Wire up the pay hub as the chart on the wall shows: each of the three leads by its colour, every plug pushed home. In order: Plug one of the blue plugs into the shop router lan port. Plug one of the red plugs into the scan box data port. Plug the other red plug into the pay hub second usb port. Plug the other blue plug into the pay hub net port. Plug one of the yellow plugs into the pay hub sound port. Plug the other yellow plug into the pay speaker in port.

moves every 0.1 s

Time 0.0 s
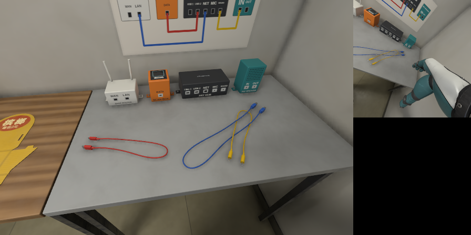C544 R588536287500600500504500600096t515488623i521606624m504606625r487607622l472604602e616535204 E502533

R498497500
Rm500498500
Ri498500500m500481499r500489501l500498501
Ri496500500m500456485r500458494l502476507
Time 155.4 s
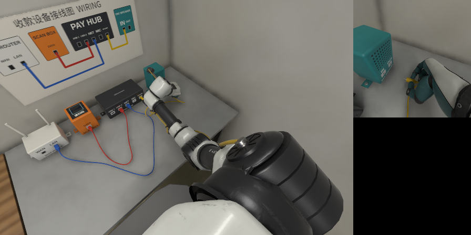C553 R483657410472591530577502564002t518533607i519554608m507545562r490543556l478542551e513622306 E457552

R479507521504502503500
R479507520503501503500t500503497
R482505516502500502500t500504497i502492496
R489501510t500505496i502491495
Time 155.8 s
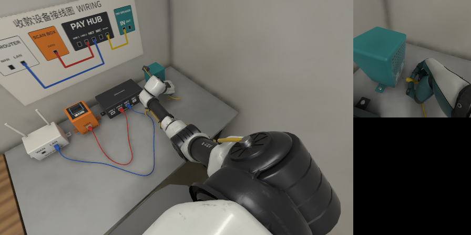C553 R475660418470589533577502563002t518533607i520554609m507545562r490543556l478542551e504617311 E457552

R494500505t500506496i502490494
Rt500505496i500491494
Rt500502497i500493496
R499498499
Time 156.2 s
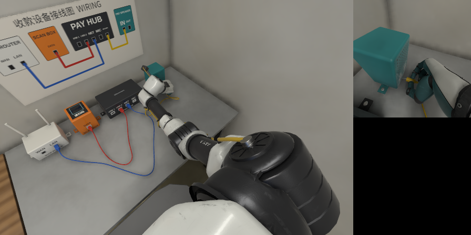C553 R474660419470589534577502563002t518533607i520554609m507545562r490543556l478542551e502615313 E457552

hold
Rt499502498
hold
hold
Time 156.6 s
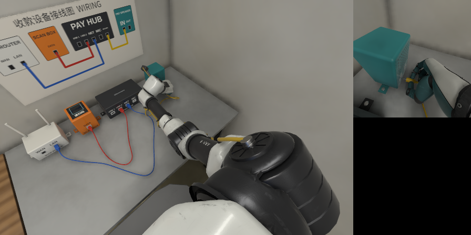C553 R474660419470589534577502563002t518532607i520554609m507545562r490543556l478542551e502615313 E457552

hold
hold
R501497499
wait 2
R500498498
hold
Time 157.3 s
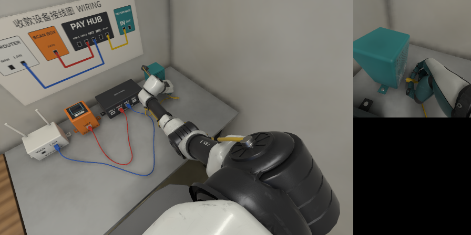C553 R474660419470589534577502563002t518532607i520554609m507545562r490543556l478542551e502615313 E457552

hold
R499498499500502501500
R499498499500504501500
R498498500
R498498501
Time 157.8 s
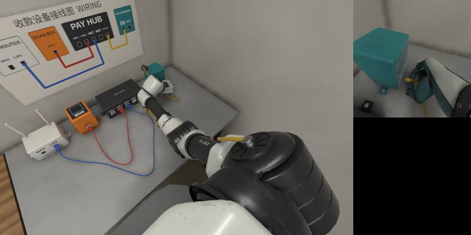C553 R474660419470589535580503561002t518532607i520554609m507545562r490543556l478542551e501614313 E457552

R498498501
R498498501
R498498501
R498498501
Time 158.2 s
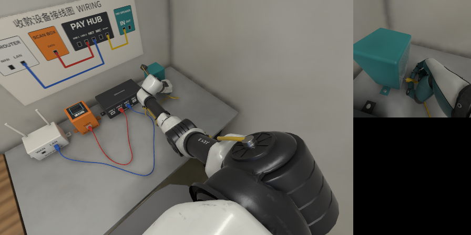C553 R473660420470589535580503561002t518532607i520554609m507545562r490543556l478542551e500613314 E457552

hold
Rt501503498
Rt501504497i500492495
Rt501506496
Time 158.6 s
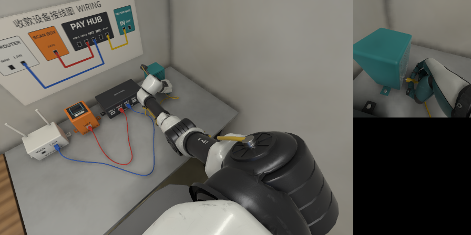C553 R473661421470589535579503561002t518533607i519554609m507545562r490543556l478542551e499613315 E457552

Ri501490494
Rt501507495i502489493
R500497500t502513492i503484489m500500501
Rt502520487i500478482
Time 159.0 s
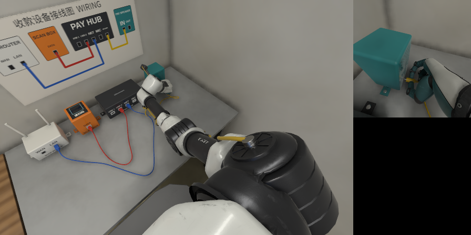C553 R473661421470589535580503561001t517533607i522554609m507545562r490543556l478542551e499612315 E457552

R498497499t503518488i501479483
R498497501t504519487i504479482
R498497503500501500500t504520487i505478482
R497497503500502500500
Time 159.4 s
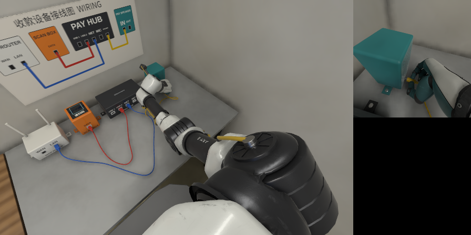C553 R472660421470589535580503560001t517534607i519554609m507545563r490543556l478542551e498612315 E457552

R498497502500503500500
R498497502500504500500
R497497503500504500500
R497497504500504500500
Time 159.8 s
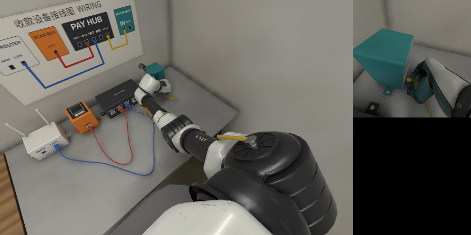C553 R471660422472589535582503557001t517534607i519554609m507545563r490543556l478542551e496610317 E457552

R496496505501504501500
R496496505501504501500
R495496504500503500500
R495495504500503500500
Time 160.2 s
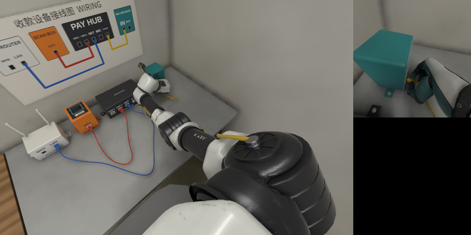C553 R471660422473589537585504553001t515534607i519554609m507545563r490543556l478542551e494608318 E457552

R494495505501504500500
R494496505501504500500
R494495505
hold
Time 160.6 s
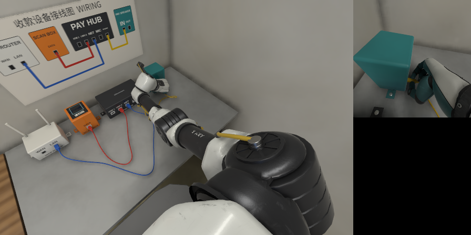C553 R470660423475589538587503549000t515534607i519554609m507545563r490543556l478542551e491605319 E457552

R497496503500501501500
hold
hold
R499496501t504515491i504483488
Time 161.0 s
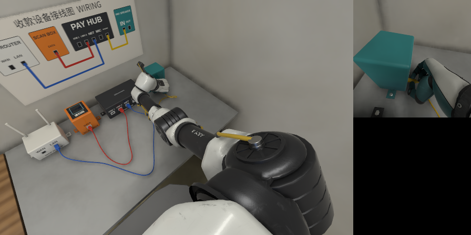C553 R470660423475589538587504549000t515534607i519554609m507545563r490543556l478542551e491604320 E457552

R501497499500500500500t501504498i501495497
Rt500499500i500501500
Rt500496500i500503500
R500498498t500494500i499506500
